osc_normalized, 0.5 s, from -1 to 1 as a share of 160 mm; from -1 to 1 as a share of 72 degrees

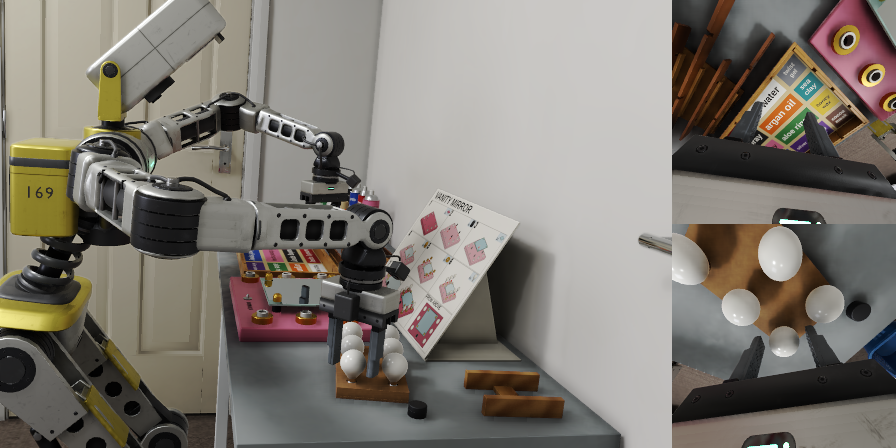R 443 -402 48, 0 0 -100, 71 -71 0, 58. L 499 229 122, 0 0 -100, -88 -47 0, 58. Base. Camera 205 -1303 430, 21 96 -18, 98 -19 8

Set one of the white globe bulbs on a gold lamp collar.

[0.000, -0.001, -0.002, 0.000, 0.000, 0.000, 0.39, 0.000, 0.000, 0.000, 0.000, 0.000, 0.000, -0.05, 0.000, 0.000, 0.000]
